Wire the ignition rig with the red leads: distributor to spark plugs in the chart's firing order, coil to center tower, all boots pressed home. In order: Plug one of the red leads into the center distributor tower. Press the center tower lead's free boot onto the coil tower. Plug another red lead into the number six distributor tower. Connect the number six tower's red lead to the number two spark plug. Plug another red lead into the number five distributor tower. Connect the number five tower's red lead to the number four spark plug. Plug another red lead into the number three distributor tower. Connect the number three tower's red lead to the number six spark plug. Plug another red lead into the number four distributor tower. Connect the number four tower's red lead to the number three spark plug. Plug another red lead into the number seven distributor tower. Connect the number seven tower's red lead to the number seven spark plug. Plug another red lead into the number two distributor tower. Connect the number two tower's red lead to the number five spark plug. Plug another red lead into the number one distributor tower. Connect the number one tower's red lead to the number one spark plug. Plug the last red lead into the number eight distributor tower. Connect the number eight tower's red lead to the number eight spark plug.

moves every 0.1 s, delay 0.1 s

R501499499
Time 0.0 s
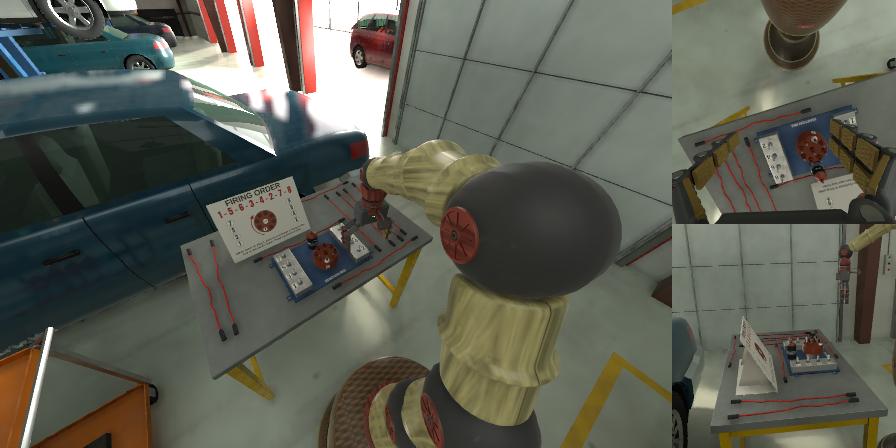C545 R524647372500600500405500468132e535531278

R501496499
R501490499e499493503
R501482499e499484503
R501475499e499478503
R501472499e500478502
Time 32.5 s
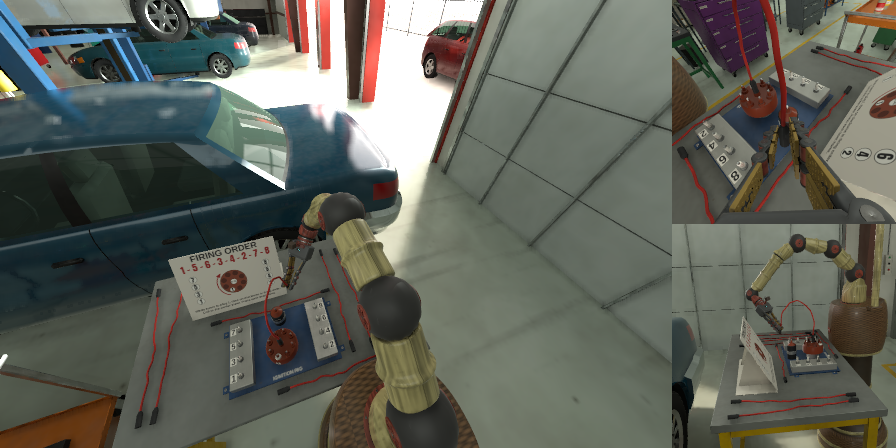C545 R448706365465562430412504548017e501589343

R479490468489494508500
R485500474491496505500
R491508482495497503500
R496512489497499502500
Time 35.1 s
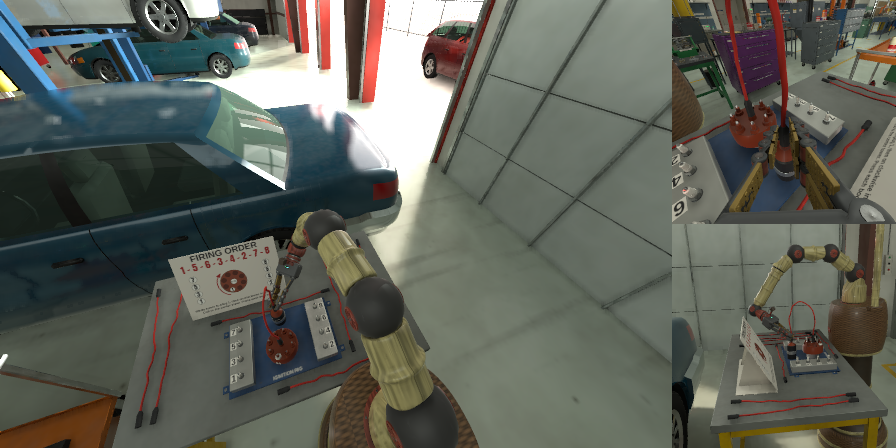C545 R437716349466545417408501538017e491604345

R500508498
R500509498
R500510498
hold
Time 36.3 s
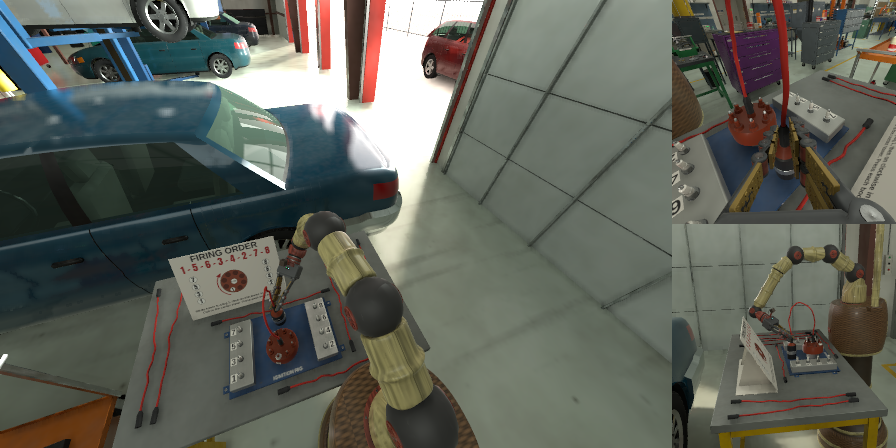C545 R438718349466545417408501538017e492606345

R502498500500500500510
R502499500500500500509
hold
hold
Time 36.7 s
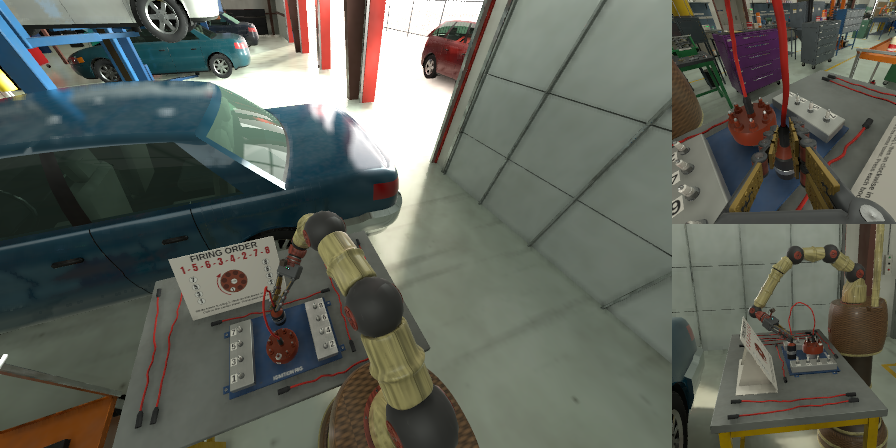C545 R438718349466545417408500538017e492606345

hold
hold
R501498499
R502496501
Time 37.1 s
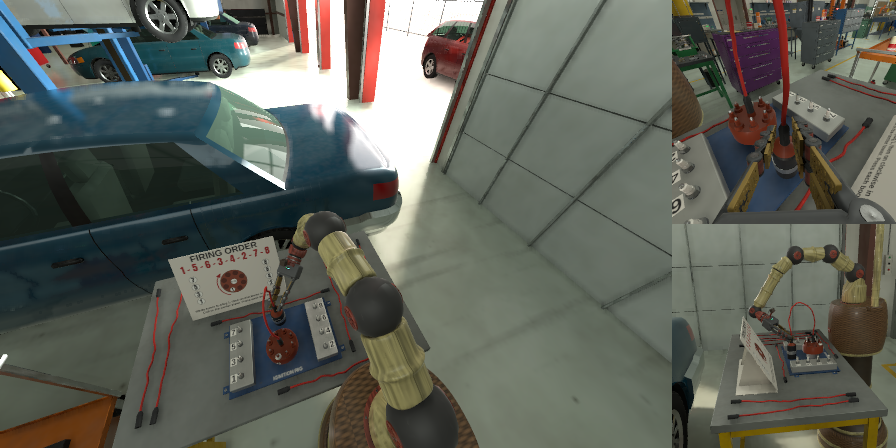C545 R438718349466545417408501538026e492606345

R503495504
R506492510
R508489515501500500500
R512484524504499499500
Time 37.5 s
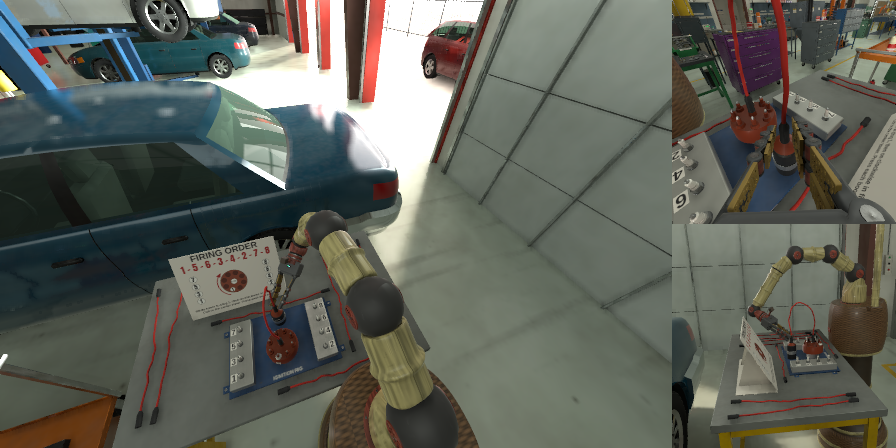C545 R439716352466545417408501538026e493606346

R515480531506499498500
R520478538510498496500
R524480542513497495510
R528484546516496495500
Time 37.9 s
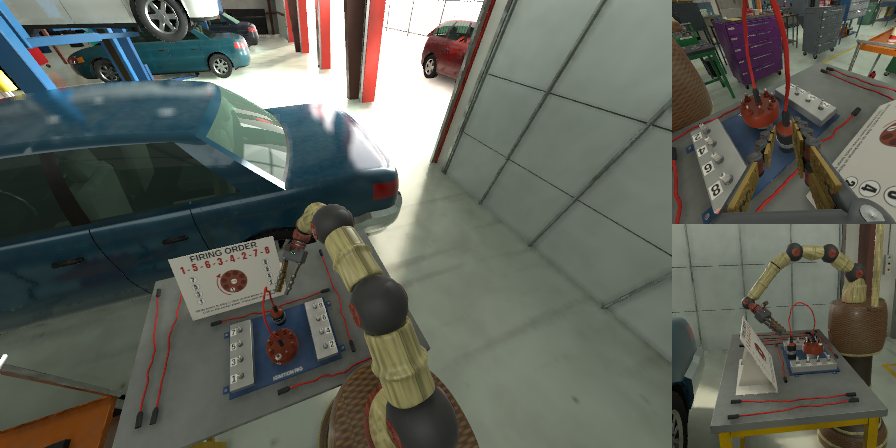C545 R445709365469554422407500537026e497601347

R532491545517496494500
R536498544517495494500
R538503544518494494500
R540506543518493495500
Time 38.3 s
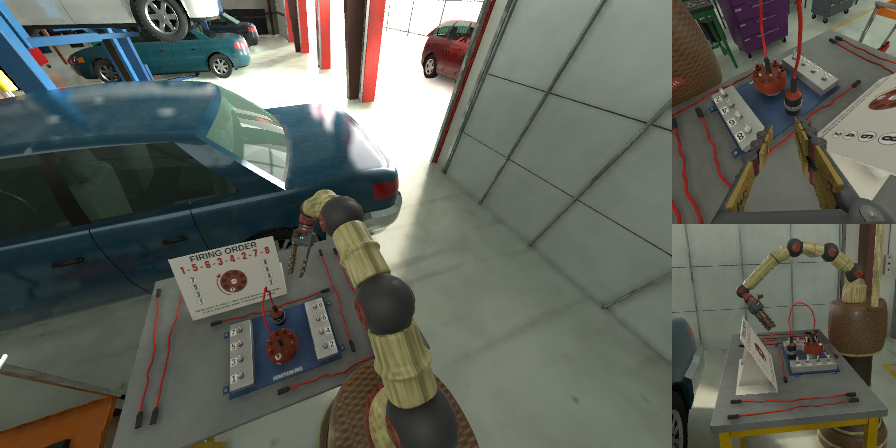C545 R458707383479572435405500531036e502595347

R541506543519493495500
R541507542519493495500
R541508542519493495500
R539508543520493496500
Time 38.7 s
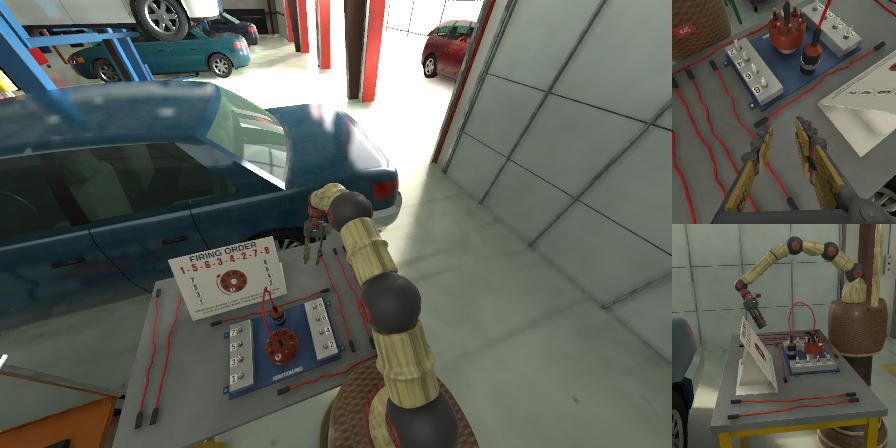C545 R474710400489588453403500523036e507592348

R538508544520492497500
R537509545521490497500
R535510546522488497500
R534509547523488498500
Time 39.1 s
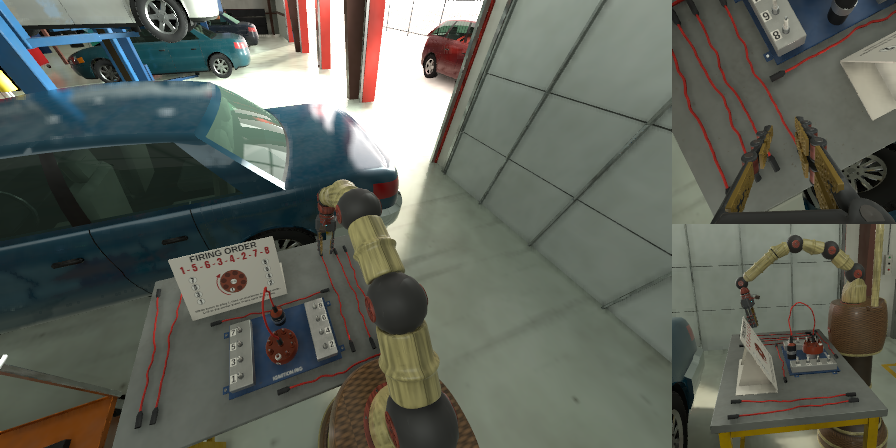C545 R489714418497597477401499511036e512590348

R534510546523487499500
R534511546523487500500
R533511545523487501500
R530510540520489502500
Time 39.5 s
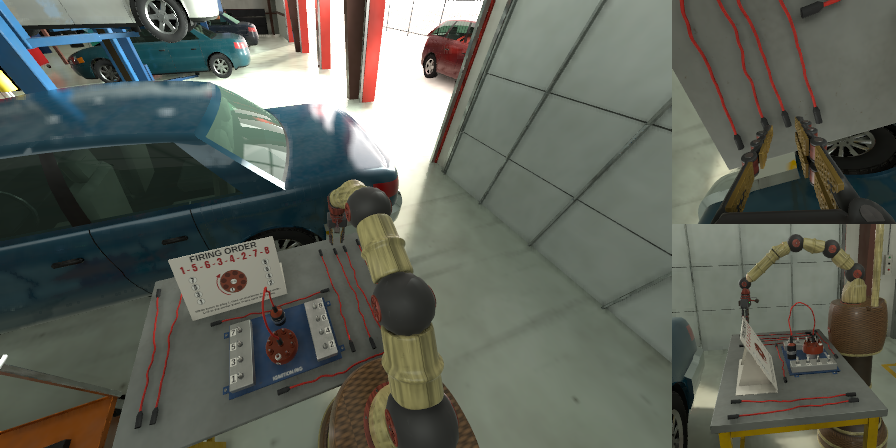C545 R502719437499600507400500494036e518588347

R526507534517491502500
R518504524513493501500
R511503514509496501500
R505501506
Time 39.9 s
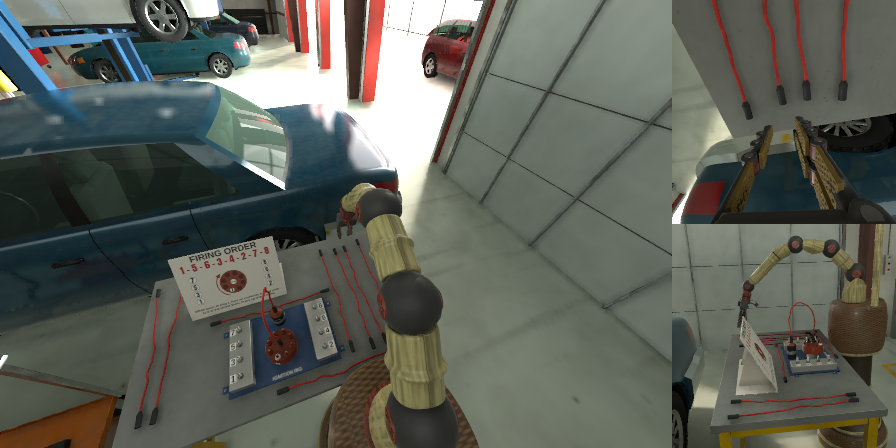C545 R511722450495596527402500482036e524590348

R501499501502499500500
hold
hold
hold
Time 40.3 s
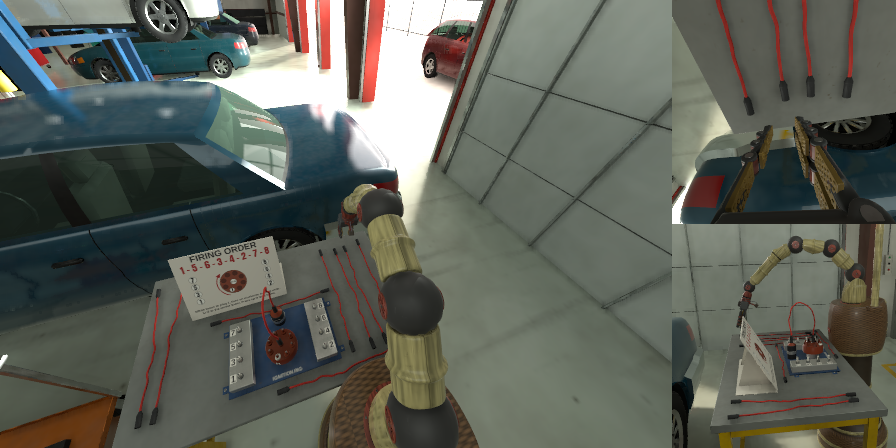C545 R512723451494596529402500481036e525590348

hold
hold
R499498498
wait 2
R500499499
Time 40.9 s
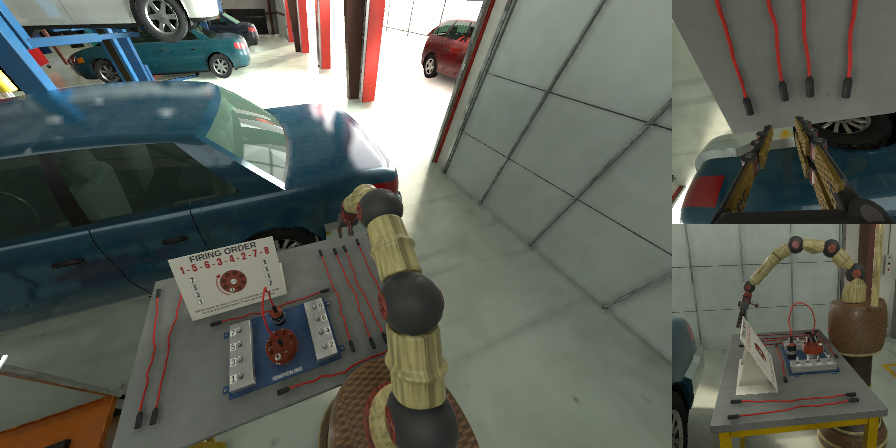C545 R511723451495596529402500481036e525590348

hold
hold
R501503495500499500500
R502511491500497500500
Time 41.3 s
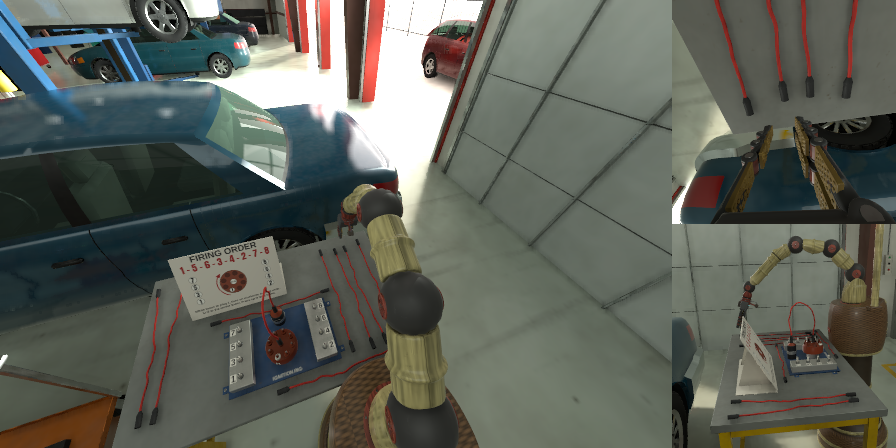C545 R511723451495596529402500481036e525591348

R503524484500494500500
R504533480500492500500
R504536480500493500500
R503531485500494500500
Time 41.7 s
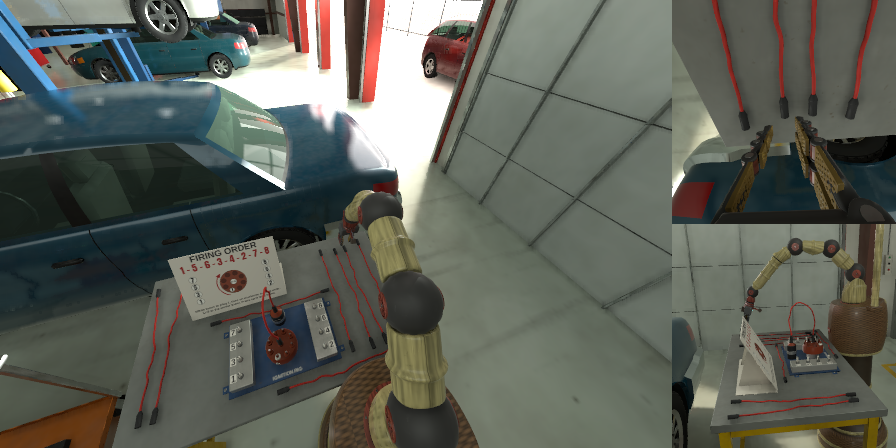C545 R512734445492596528404500473036e526593349

R502526490
R501522495
R500515498
R500508499
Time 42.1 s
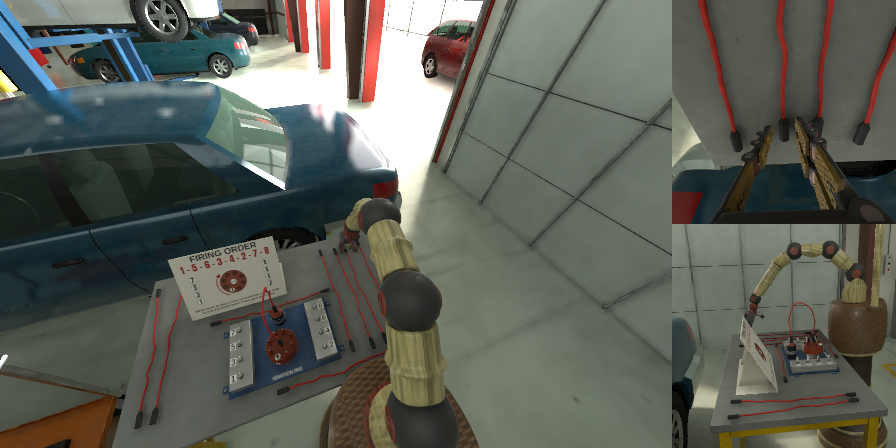C545 R513745442491596528405500469036e526600351

R500503499
hold
R501500499
hold
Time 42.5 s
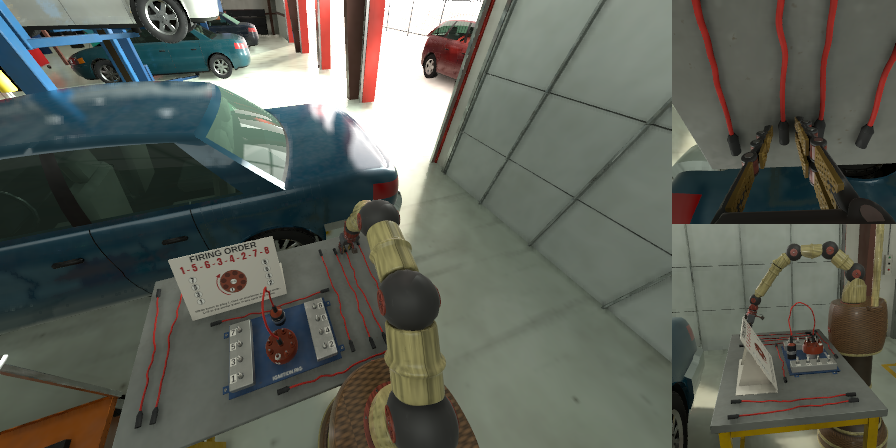C545 R513746443491596528405500469036e526602352

hold
R501500498501500500500
R501500498501500500464
hold
hold
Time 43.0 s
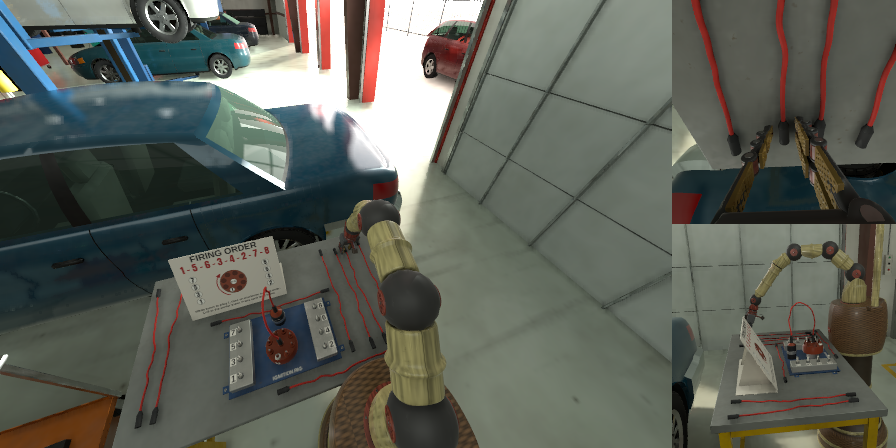C545 R513746442491595528405500469036e526602352

hold
R501501499
hold
hold
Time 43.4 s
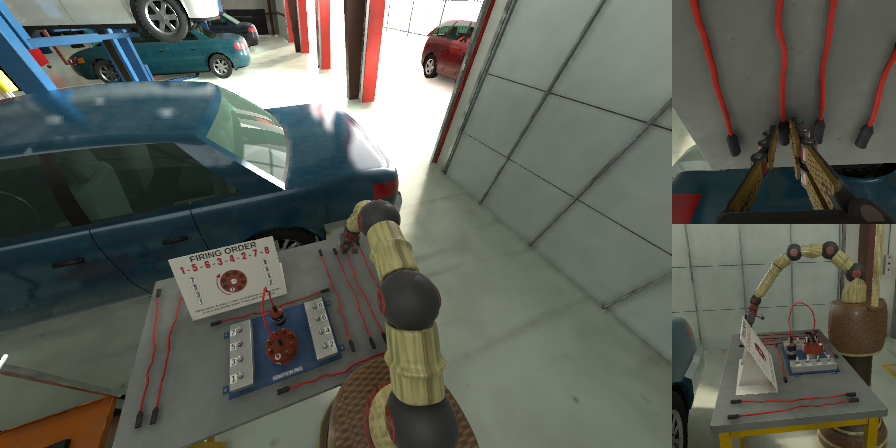C545 R513746442491596528405500469017e527602352

hold
R501498499
R501487499
R501475499
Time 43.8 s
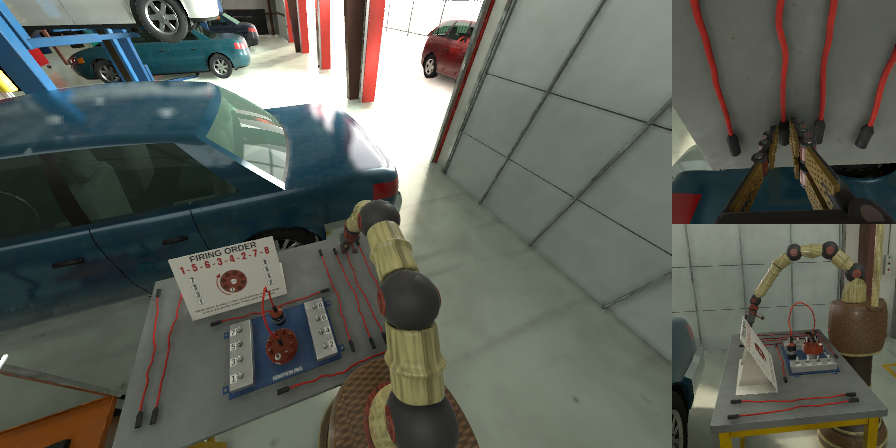C545 R513746442491596528405500469017e526602352

R500466499
R500468498
R500479498
hold
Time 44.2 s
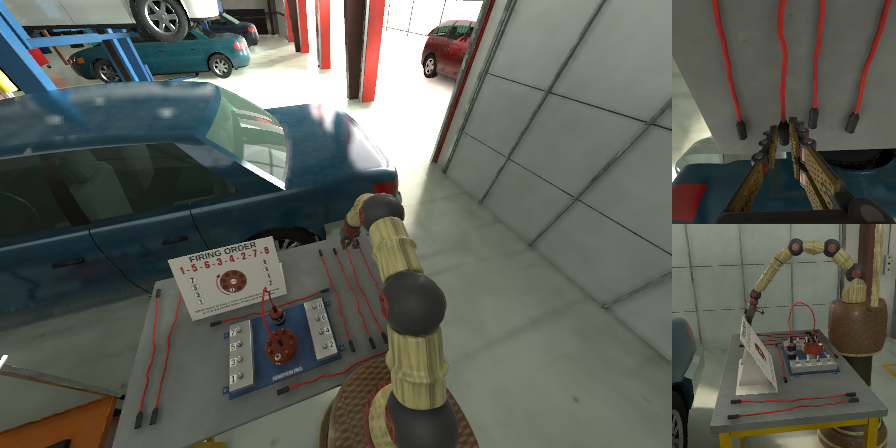C545 R513735442491595529405500469017e527594349

R500499499
hold
hold
hold
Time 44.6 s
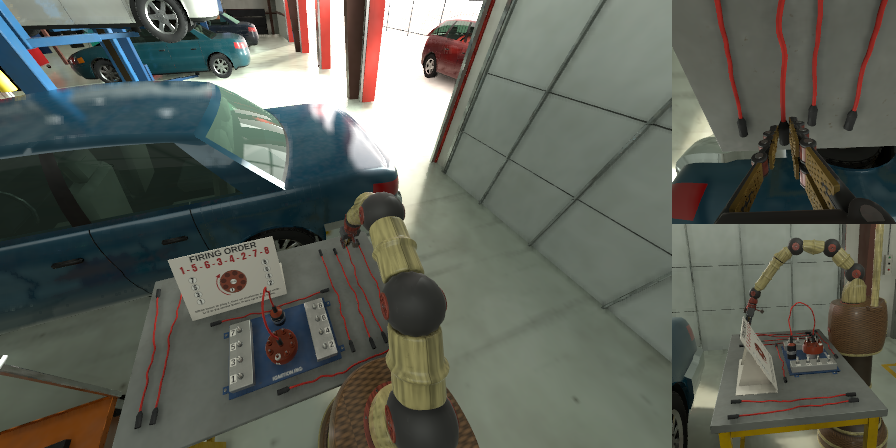C545 R513734442491596528405500469017e527593348

hold
R501497498
hold
hold
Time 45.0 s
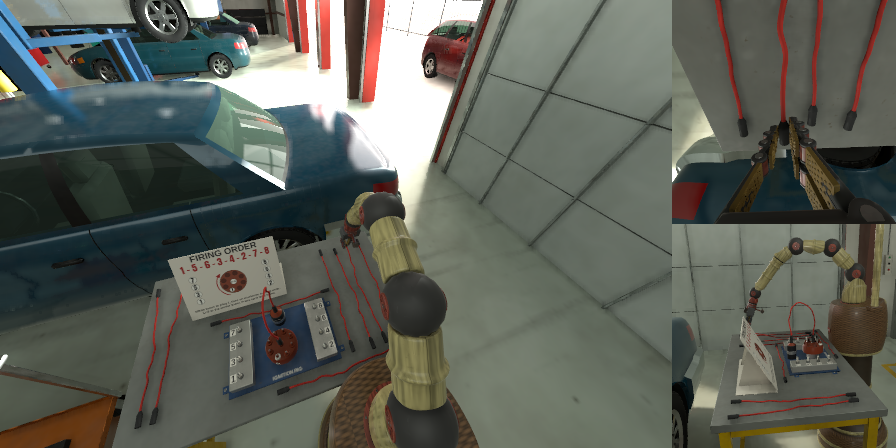C545 R513734442491595528405500469017e527593348

hold
hold
R497495498499501500500
R493492498497502499500
R486486497495503498500
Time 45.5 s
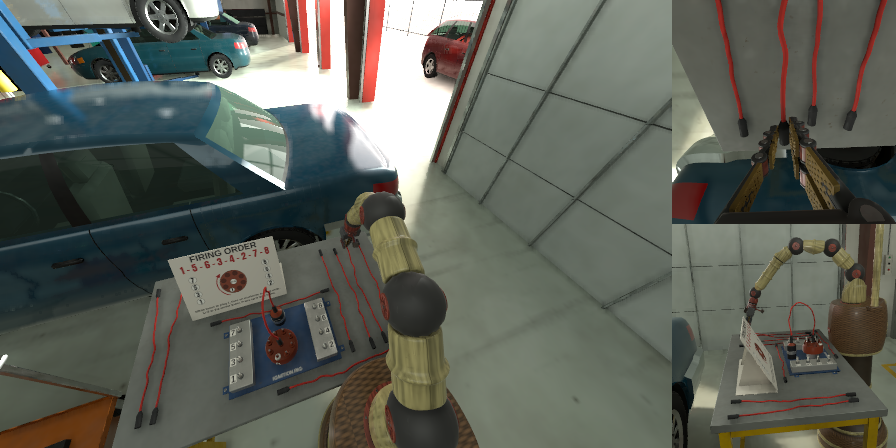C545 R513734442491596528405500469017e527592348

R479481496493505498500
R471472496490507497500
R465467494487509497500
R459463493484511497500
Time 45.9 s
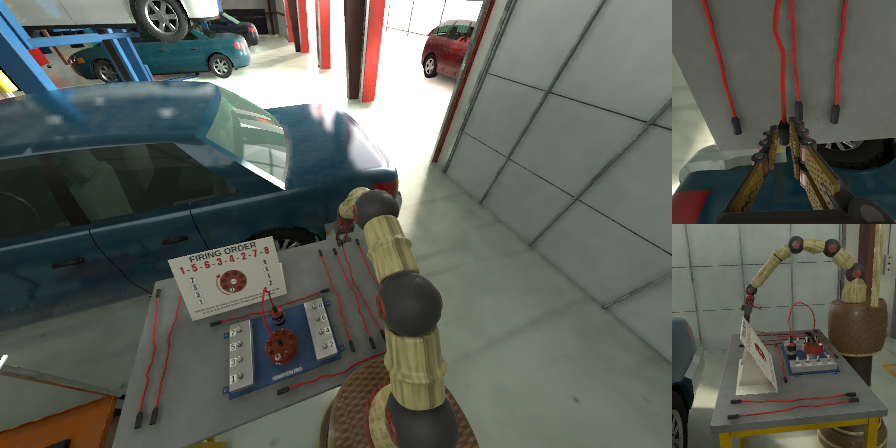C545 R505727441495598519403500476017e521590348

R457462491482512497500
R461464487481512497500
R467469482481513498500
R474476474480514500500
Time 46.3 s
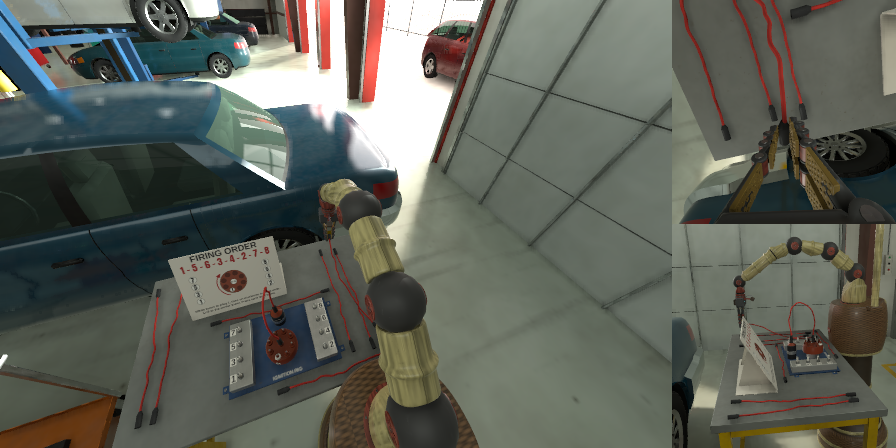C545 R489713438501600497400501491017e512593350

R481481468478514501500
R488488460477515503500
R493493454477515503500
R497496449478514504500
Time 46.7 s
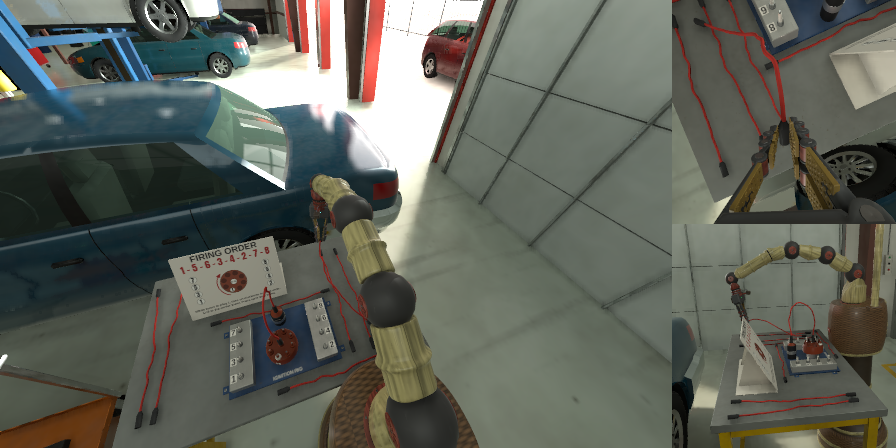C545 R481705426497595469401501510017e509599353

R497495446478513505500
R496495444479512506500
R495494442480511506500
R495495440482510506500
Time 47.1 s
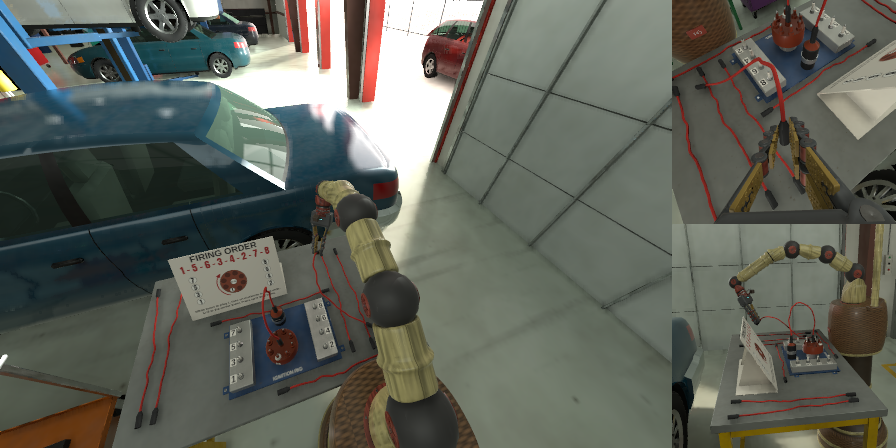C545 R478704406484582446404500528017e512597352

R494494440482509506500
R494493440483509507500
R494494440483509508500
R495494440483509508500
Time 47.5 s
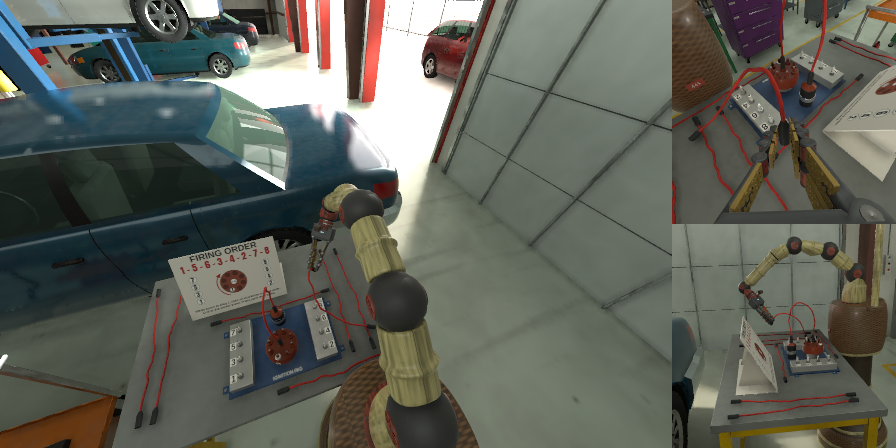C545 R475702383470566431408501540017e515591349

R494495440483509509500
R491496441485508508500
R488500442487507508500
R484504443489505507500
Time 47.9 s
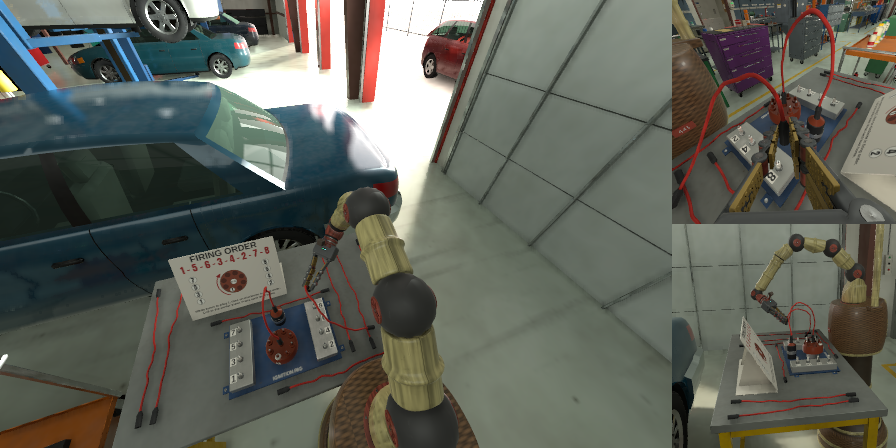C545 R472701360455547424414500551017e517587346

R481508446491504506500
R478512451493503504500
R478514456495502503500
R480513464
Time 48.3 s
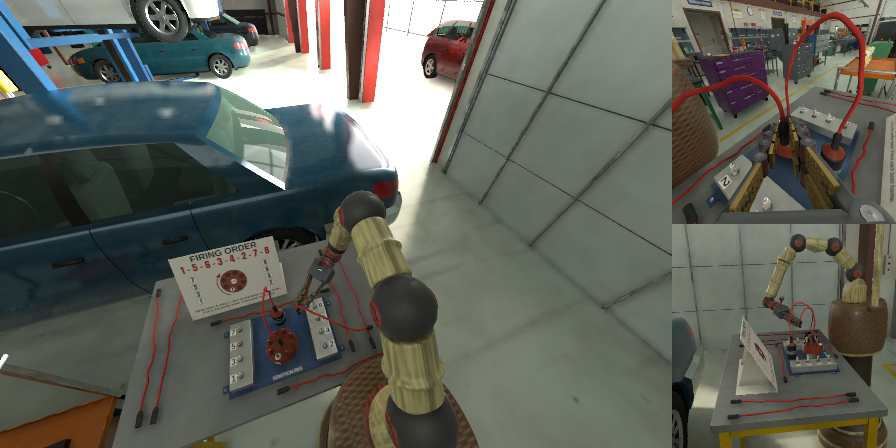C545 R464704339448533421417500555017e513589344

R484511472499500501500
R490507481
R495504488
R499501495500501501500
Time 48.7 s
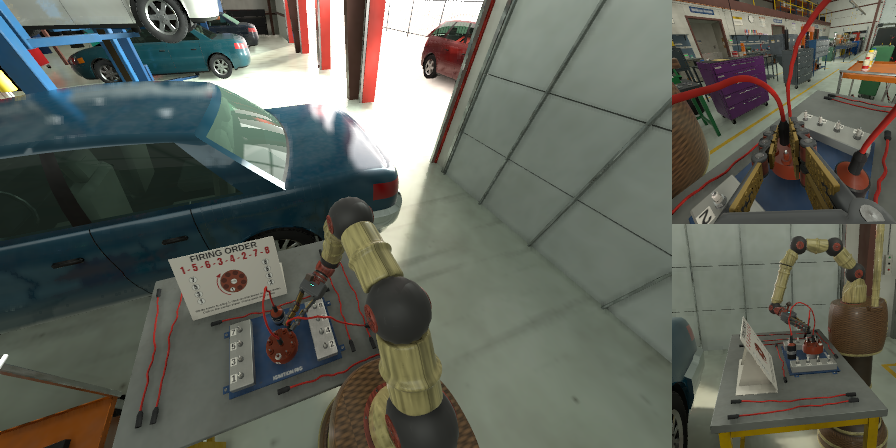C545 R457709328447530420417501555017e507592343

hold
hold
hold
hold
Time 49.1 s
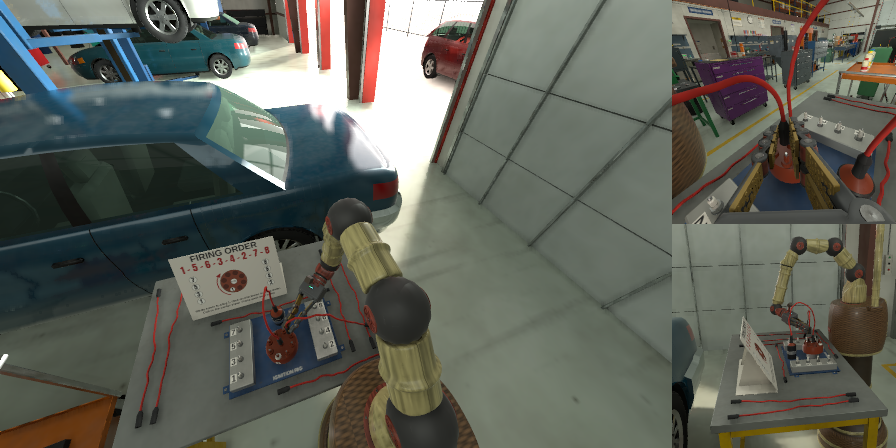C545 R456710326446529421417500556017e506592342

hold
hold
R502499500
hold
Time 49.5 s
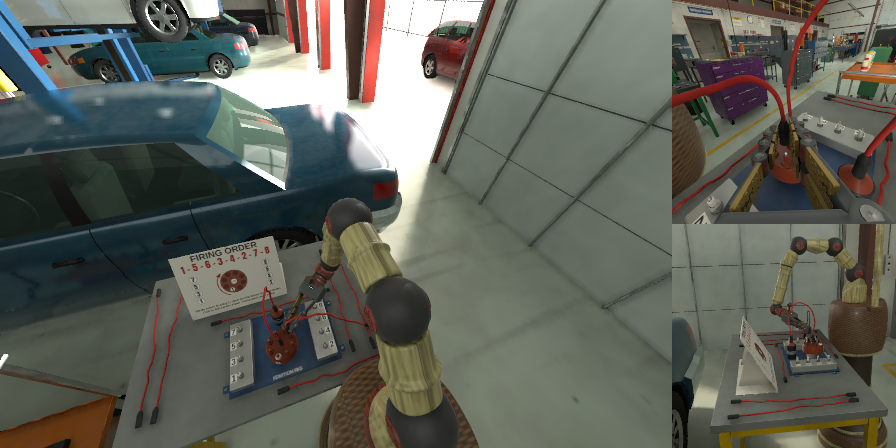C545 R456710326446529421417500556017e506592342

hold
hold
R501505500
R501511501501500501500
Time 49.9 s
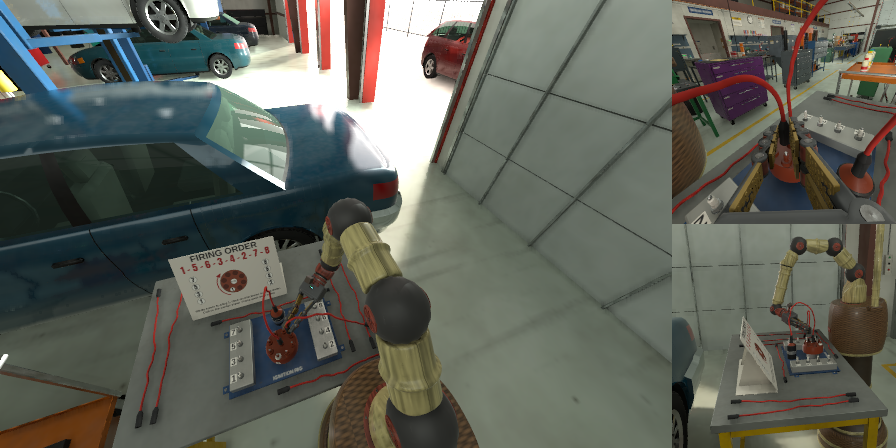C545 R456710327446529421417500556017e506593343

R501513501
R502510500
R502508500
R502508499
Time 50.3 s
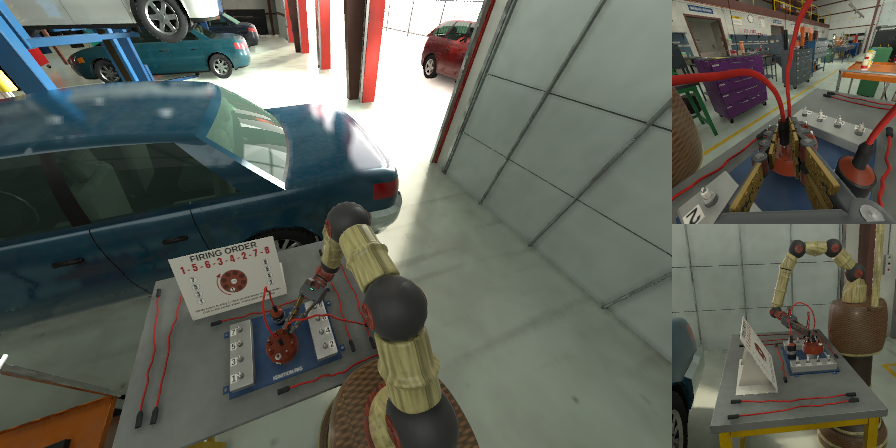C545 R456715327446529421417499556017e506597344

R501507499
R501505499
R501502499
hold
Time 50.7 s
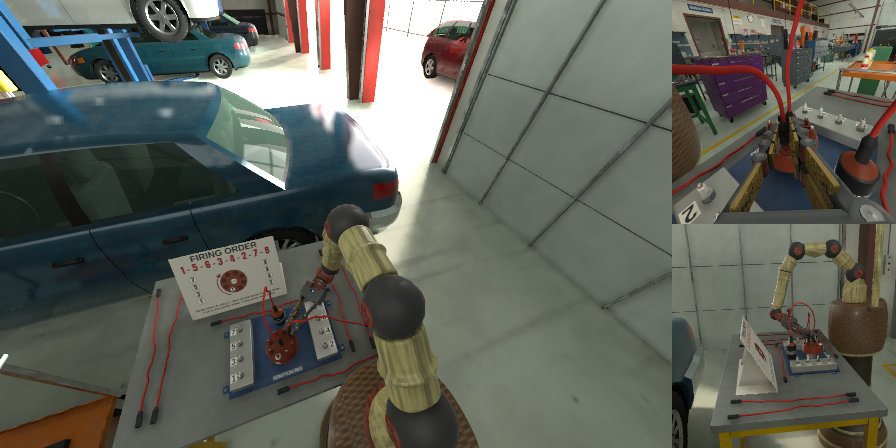C545 R456718327446529421417499556017e506600345

hold
R501500499
R501500499
R500502499
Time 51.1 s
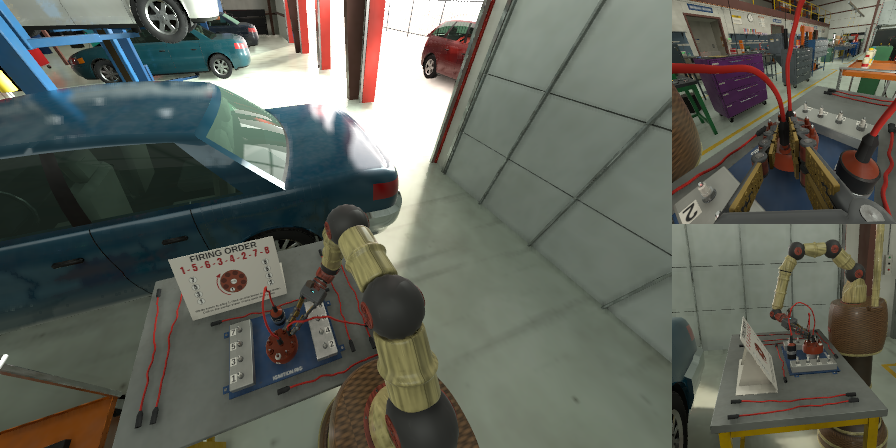C545 R456719327446530421417499556017e505600345

R500504499
R500506499
R500508499
R500509499
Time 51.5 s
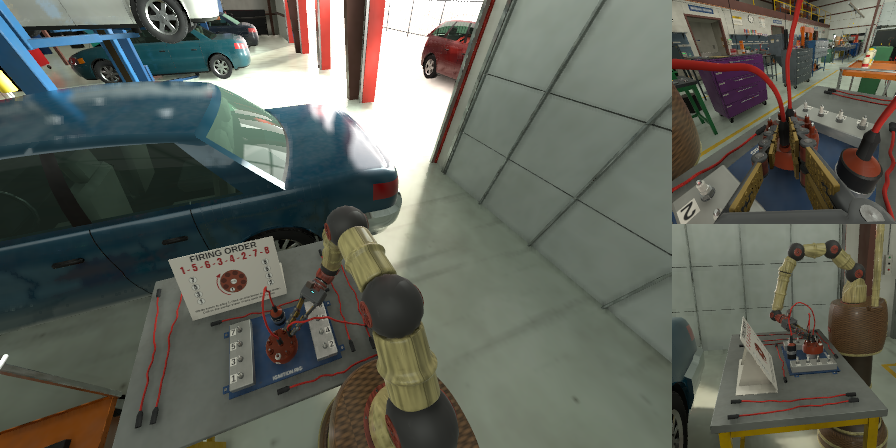C545 R456720327446529421417499556017e505602346

R500509499
R500506499
hold
hold
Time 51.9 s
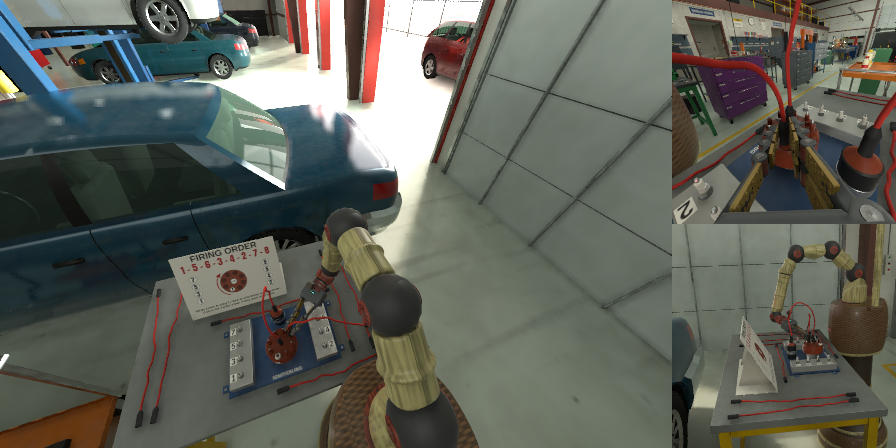C545 R456722328446528420417499556017e504604348

R500501499
R501497499
R501496499
hold
hold
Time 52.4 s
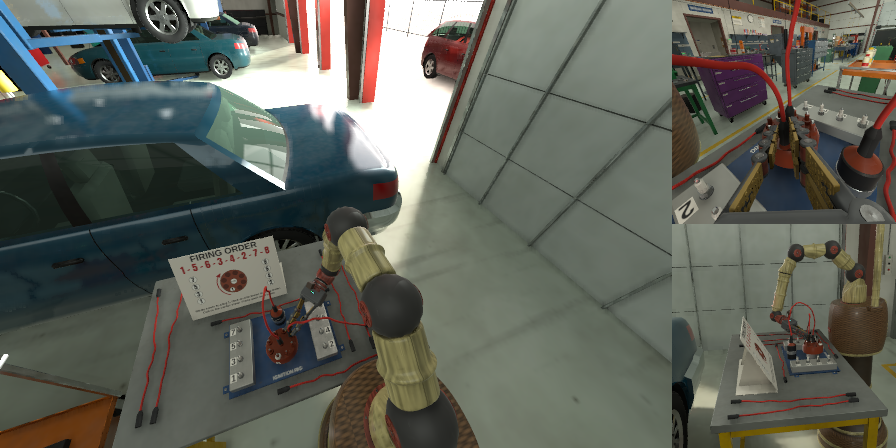C545 R456721327446529421417499556017e505602346

R501498500
R501498500500500501510
R501499500500500501509
hold
